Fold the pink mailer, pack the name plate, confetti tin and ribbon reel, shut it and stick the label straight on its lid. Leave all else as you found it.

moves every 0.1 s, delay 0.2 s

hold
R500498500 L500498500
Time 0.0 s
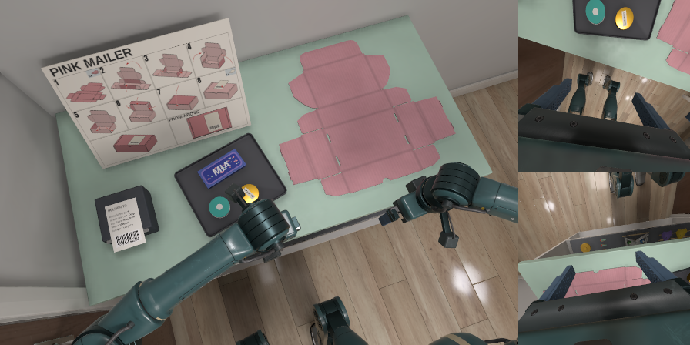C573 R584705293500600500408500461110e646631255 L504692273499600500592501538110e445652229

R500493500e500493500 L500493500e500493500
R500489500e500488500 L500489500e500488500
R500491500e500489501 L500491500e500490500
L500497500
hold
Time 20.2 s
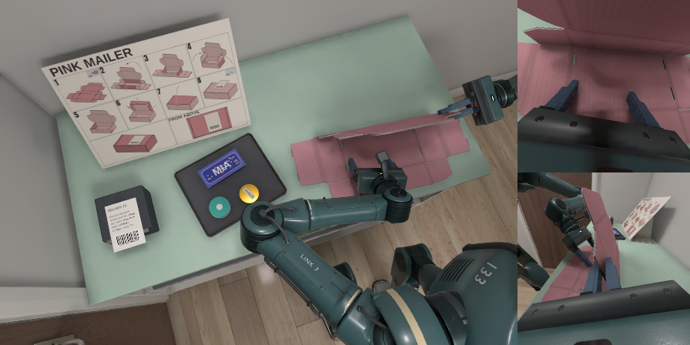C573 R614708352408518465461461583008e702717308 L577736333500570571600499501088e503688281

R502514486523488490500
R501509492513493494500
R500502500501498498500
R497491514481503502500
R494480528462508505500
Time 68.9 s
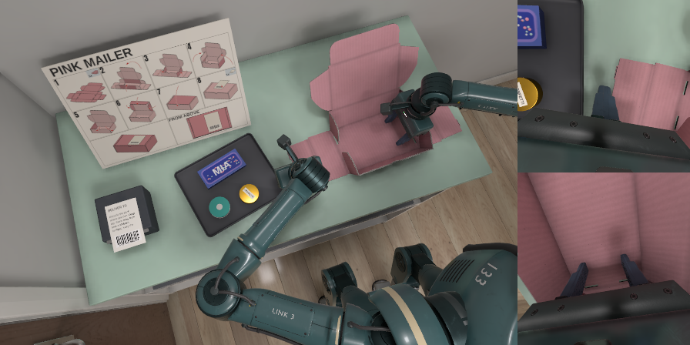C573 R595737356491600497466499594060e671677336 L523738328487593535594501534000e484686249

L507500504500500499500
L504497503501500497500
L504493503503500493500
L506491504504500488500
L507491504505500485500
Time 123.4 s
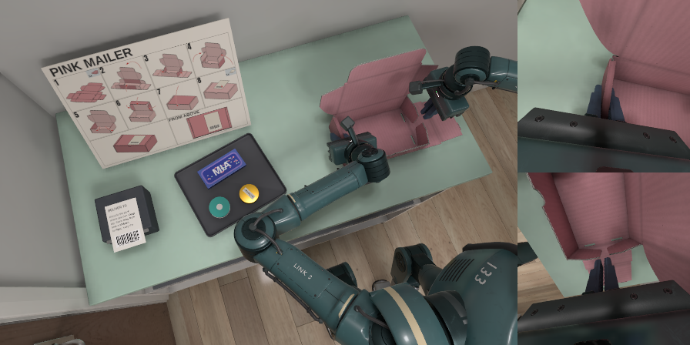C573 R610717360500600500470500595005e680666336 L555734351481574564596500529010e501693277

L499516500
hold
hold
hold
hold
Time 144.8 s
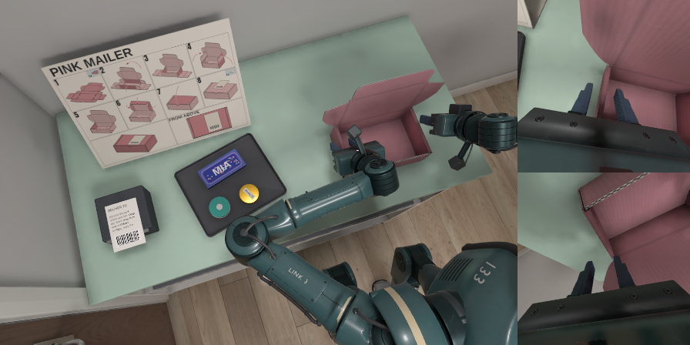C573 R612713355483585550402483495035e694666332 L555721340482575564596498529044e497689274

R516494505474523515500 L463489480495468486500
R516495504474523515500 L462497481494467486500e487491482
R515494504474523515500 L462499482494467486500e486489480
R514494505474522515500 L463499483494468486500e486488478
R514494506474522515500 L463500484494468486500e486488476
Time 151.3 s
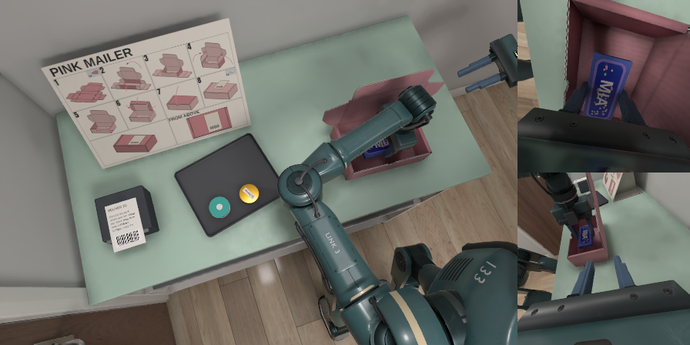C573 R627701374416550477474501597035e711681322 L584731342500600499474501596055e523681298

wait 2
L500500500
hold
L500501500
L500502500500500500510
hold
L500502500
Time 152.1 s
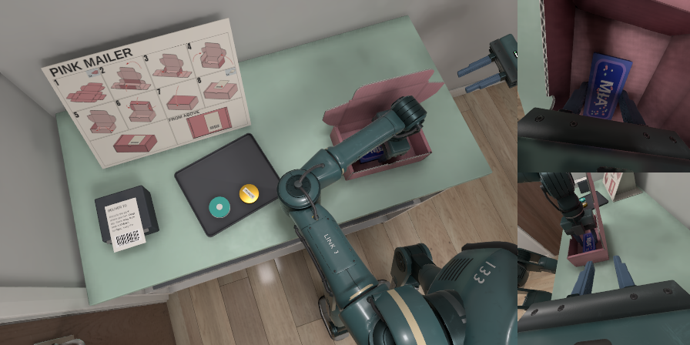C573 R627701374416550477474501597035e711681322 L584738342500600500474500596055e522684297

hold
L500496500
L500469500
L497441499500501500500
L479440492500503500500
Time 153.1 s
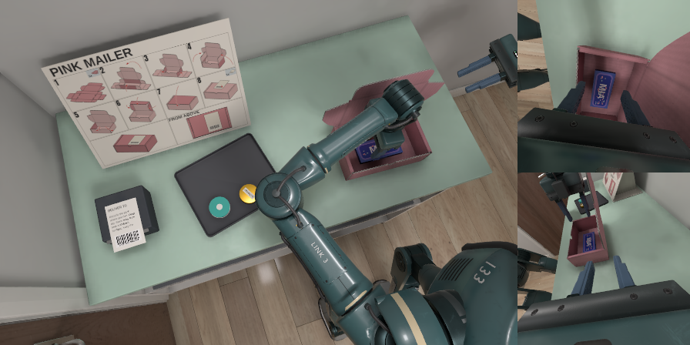C573 R627701374416550477474501597035e711681322 L568714336500600501480499598065e509673290

L427505473499513500500
L429510474500516501500
L430517475500520501500
L431521475500524501500
L431523475500526501500
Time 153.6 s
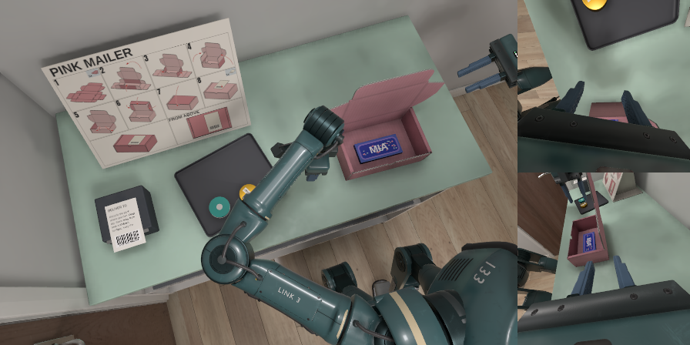C573 R627701374416550477474501597035e711681322 L530715322500600500502500600068e487673261

L436522477500525501500
L460514486500516500500
L486505495
hold
hold
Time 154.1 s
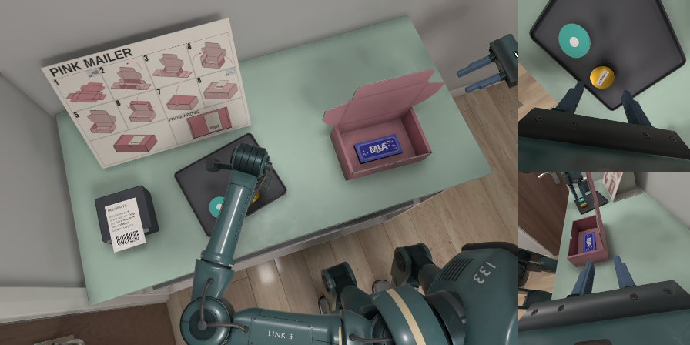C573 R627701374416550477474501597035e711681322 L498726311501600500541500591068e480674237

hold
L500500500
L500509500
L499526500
L498532500
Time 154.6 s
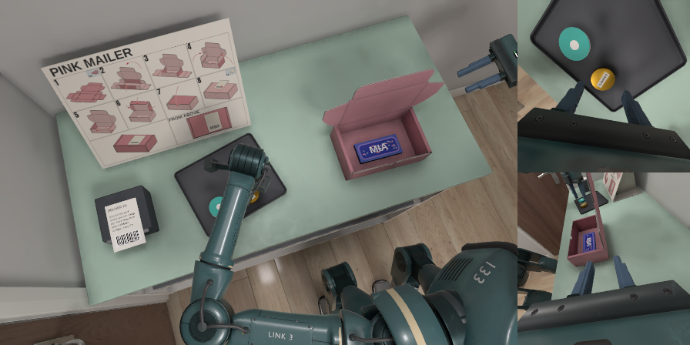C573 R627701374416550477474501597035e711681322 L497726311500600500542500591068e480674237

L498525500
L499513500500500501500
hold
hold
L500500500
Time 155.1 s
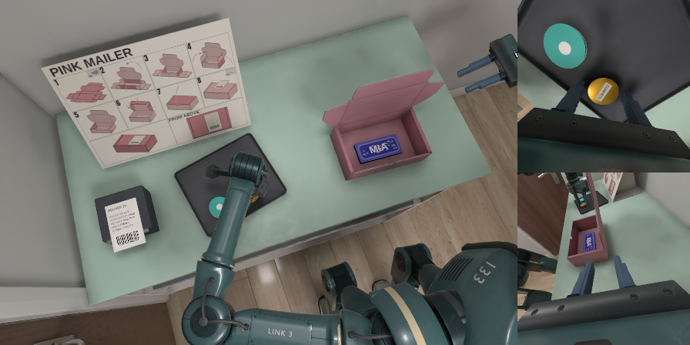C573 R627701374416550477474501597035e711681322 L497738311500600500542500591068e481676237

hold
L500500500500500500495
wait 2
L500500500500500500495
hold
L500500500500500500495
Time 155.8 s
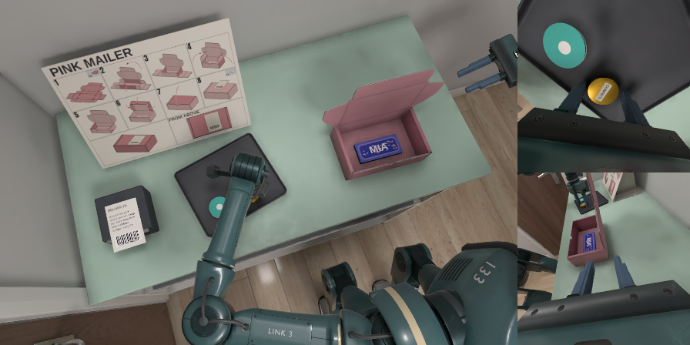C573 R627701374416550477474501597035e711681322 L497738311500600500542500591059e481676237

hold
L500500500500500500495
hold
L500500500500500500495
hold
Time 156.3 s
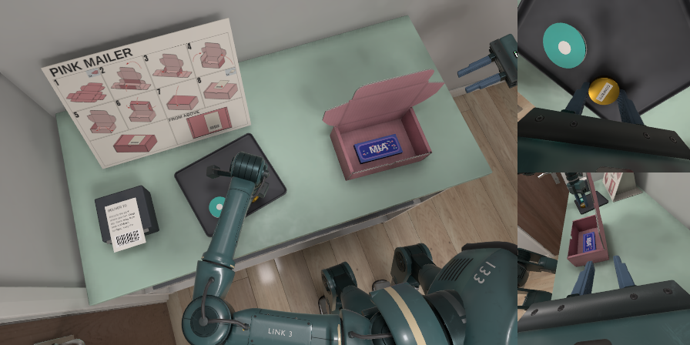C573 R627701374416550477474501597035e711681322 L497738311500600500542500591050e481676237

hold
L502484501500499500500
L506454502500498499500e499487502
L522443508500492499500
L545458515499482500500
L563478521499475500500
L570487524500472500500
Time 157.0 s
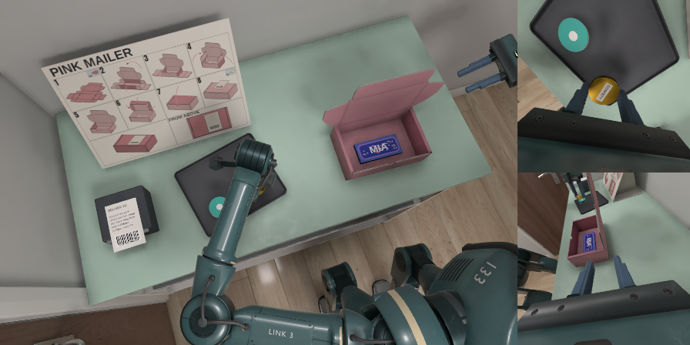C573 R627701374416550477474501597035e711681322 L503720313500600500534500594050e480673239

L571492525500473500500e520501555
L572494525500476499500
L572497525500482499500
L571500524500489500500
L571501525500493500500
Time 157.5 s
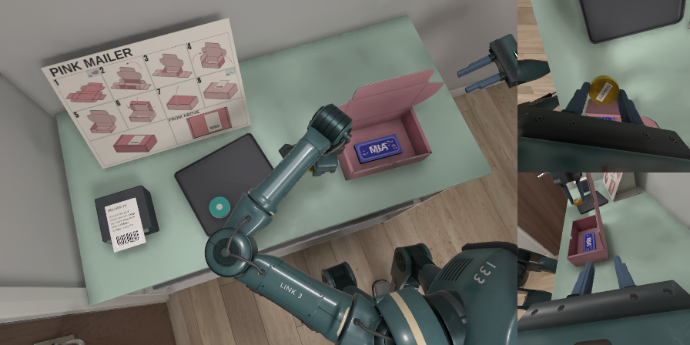C573 R627701374416550477474501597035e711681322 L541715326500600500488500599050e490673267

L571501526501495499500
L571504525501496499500
L570508525501496500500
L557522521501497500500
L534544512501498499500
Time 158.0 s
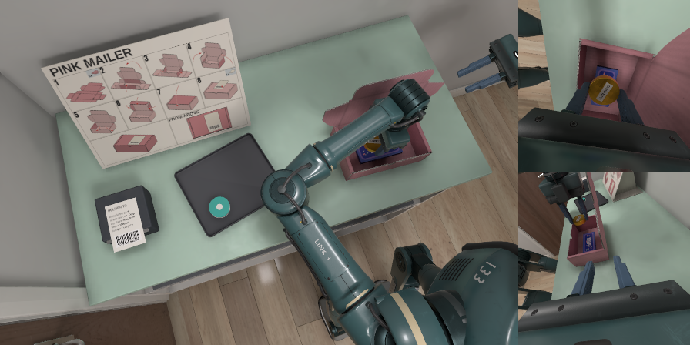C573 R627701374416550477474501597035e711681322 L578716339500600499477501597050e515674294

L514549506
L503536502
L499519501500500500500
hold
hold
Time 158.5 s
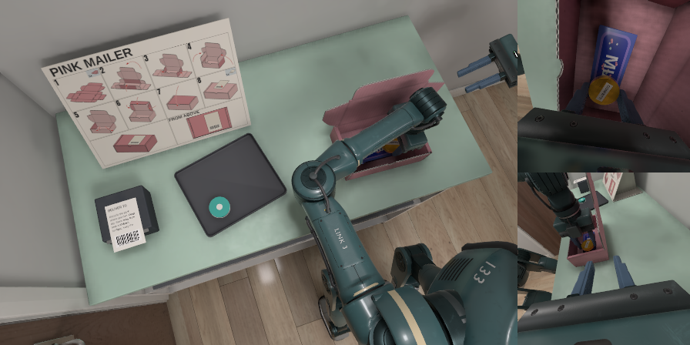C573 R627701374416550477474501597035e711681322 L592734344500600500474500597050e530682301

hold
L499502500
L499502500500500500510
hold
hold
hold
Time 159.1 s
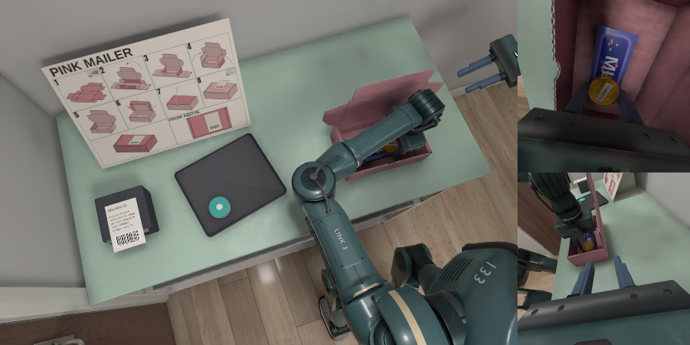C573 R627701374416550477474501597035e711681322 L592735344500600500474500597056e530682301

L500495500
L499470500
L494446498
L475448491500502500500
L453466483499504500500
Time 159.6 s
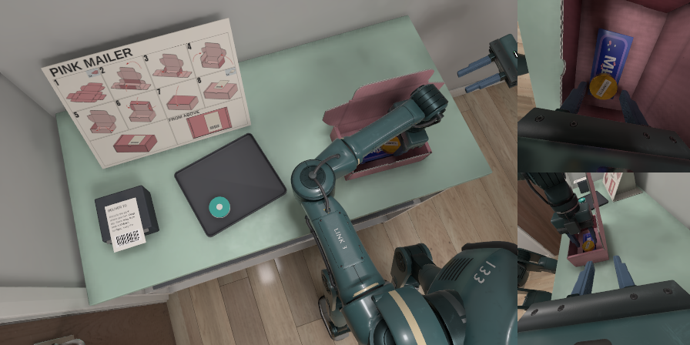C573 R627701374416550477474501597035e711681322 L591727344500600500474500597060e529680301

L438484478499505500500
L433494477500505500500
L432499476500505500500
L431499476499506500500
L431500475499506500500
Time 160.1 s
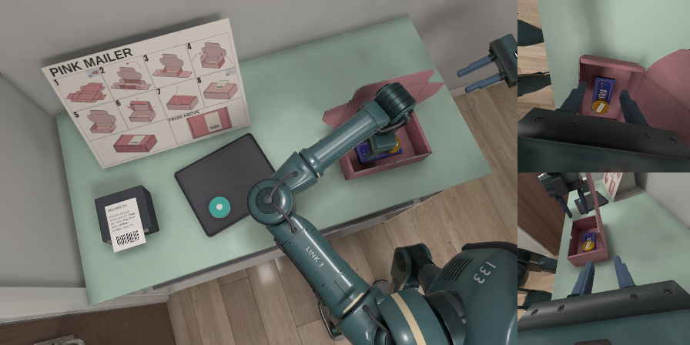C573 R627701374416550477474501597035e711681322 L563713334500600501481499598060e508673290

L431502475499507500509
L432507475499508501500
L433511475500510501500
L434513474500512500500
L434514473500512500500
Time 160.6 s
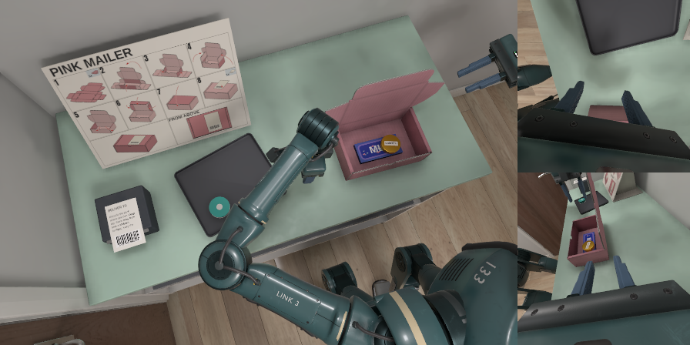C573 R627701374416550477474501597035e711681322 L527715321500600500494500600069e487673262

L434515473500512501500
L434515474500513501500
L434515474500513501500
L439514476500512501500
L462508485
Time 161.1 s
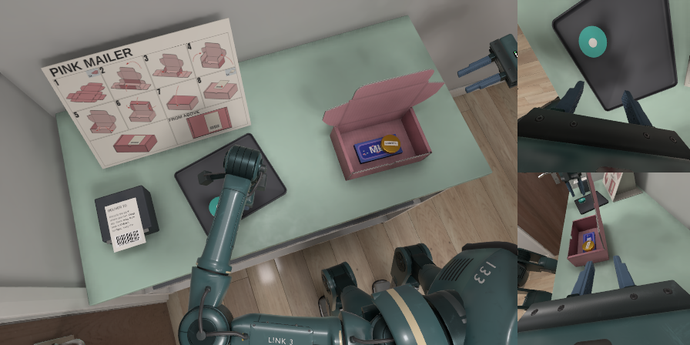C573 R627701374416550477474501597035e711681322 L492723307501600500517500598069e480672234

L487503495
hold
hold
L499517501500486500500
L498532502500473500500
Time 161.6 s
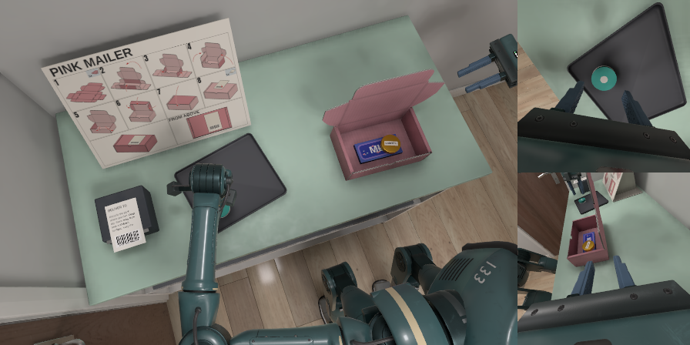C573 R627701374416550477474501597035e711681322 L479726301500600500525500597069e480671226

L498530501500475500500
L499518501500484500500
L499508500500492500500
L500503500
hold
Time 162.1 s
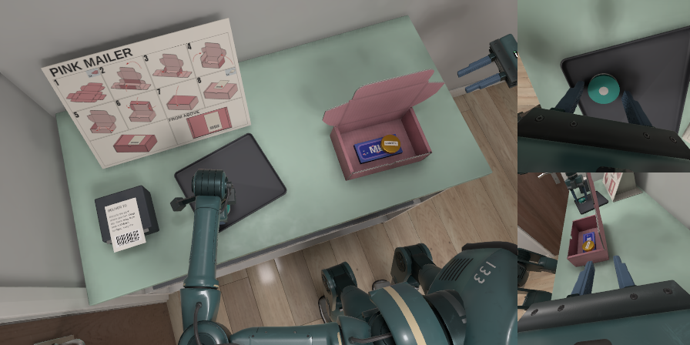C573 R627701374416550477474501597035e711681322 L478737302500600500492500600069e480673227

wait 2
L500500500500500500495
hold
L500500500500500500495
hold
L500500500500500500495
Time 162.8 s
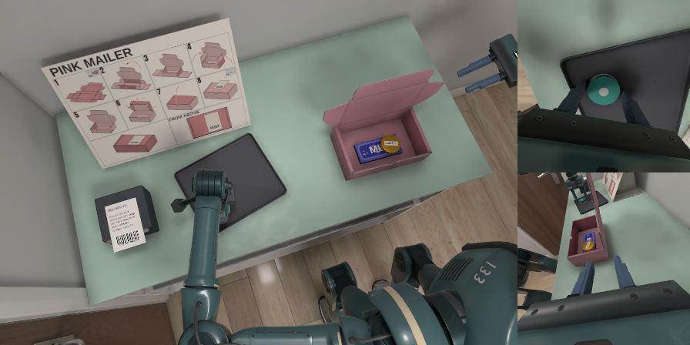C573 R627701374416550477474501597035e711681322 L478738302500600500491500600064e480673227

hold
L500500500500500500495
hold
L500500500500500500495
hold
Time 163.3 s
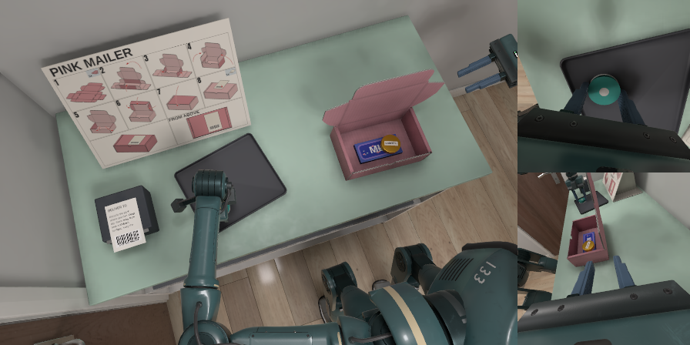C573 R627701374416550477474501597035e711681322 L478738302500600500491500600053e480673227

L501495500
L504468502
L512444505
L535449513500498500500e499493515
L558471522499496499500e501499531
L570486527499495500500e503503542
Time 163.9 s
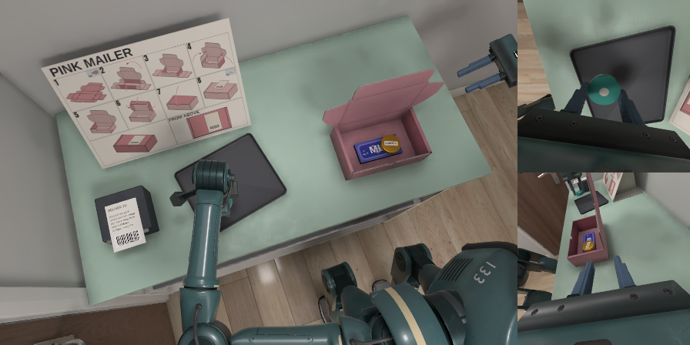C573 R627701374416550477474501597035e711681322 L482722303500600500490500599052e480672227

L574493528500495499500e507505549
L574495527500495499500e511506552
L574495527500495499500e517505557
L573496527500496500500e523503559
L573497528500496500500
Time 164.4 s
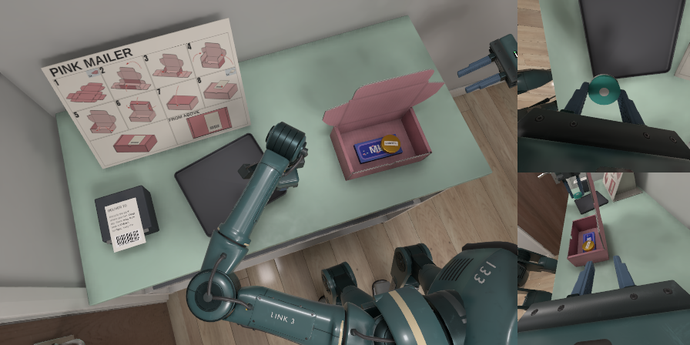C573 R627701374416550477474501597035e711681322 L519716318500600500481500598052e482673249

L573499528500496500500
L572502528
L571505529501499499500
L567512527501499499500
L548533519
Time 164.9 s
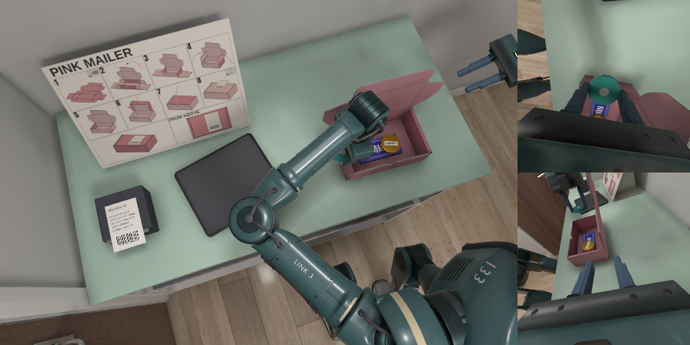C573 R627701374416550477474501597035e711681322 L558715333499600499475501597052e500674282

L525551510501499500500
L508546504
L501528501
L499512500
hold
